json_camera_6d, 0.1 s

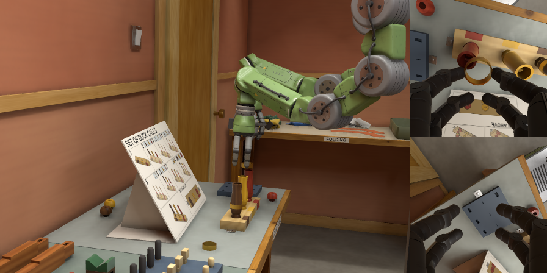R 159 -6 1886, -3 99 15, 70 13 -70, 46, tips 18 -31 147, 18 31 147, -18 31 146, -18 -31 147. L 113 79 1612, -8 99 15, -8 14 -99, 31, tips 19 23 147, 18 -24 147, -18 -13 144, -18 13 144. Base. Camera 1301, 3 -99 -15
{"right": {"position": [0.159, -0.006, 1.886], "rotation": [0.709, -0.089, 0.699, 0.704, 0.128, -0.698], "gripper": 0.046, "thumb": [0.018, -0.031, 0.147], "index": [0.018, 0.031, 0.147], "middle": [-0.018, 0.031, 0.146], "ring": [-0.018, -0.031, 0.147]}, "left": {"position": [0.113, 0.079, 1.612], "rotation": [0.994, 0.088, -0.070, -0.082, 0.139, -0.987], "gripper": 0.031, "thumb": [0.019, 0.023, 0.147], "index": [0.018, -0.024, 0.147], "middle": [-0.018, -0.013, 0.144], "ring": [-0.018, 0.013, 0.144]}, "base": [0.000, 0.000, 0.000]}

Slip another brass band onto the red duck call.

{"right": {"position": [0.159, -0.005, 1.886], "rotation": [0.709, -0.090, 0.699, 0.704, 0.127, -0.698], "gripper": 0.047, "thumb": [0.018, -0.032, 0.147], "index": [0.018, 0.032, 0.147], "middle": [-0.018, 0.031, 0.147], "ring": [-0.018, -0.031, 0.147]}, "left": {"position": [0.121, 0.085, 1.631], "rotation": [0.993, 0.087, -0.078, -0.090, 0.148, -0.985], "gripper": 0.016, "thumb": [0.019, 0.017, 0.145], "index": [0.018, -0.016, 0.144], "middle": [-0.018, -0.017, 0.145], "ring": [-0.018, 0.017, 0.144]}, "base": [0.000, 0.000, 0.000]}
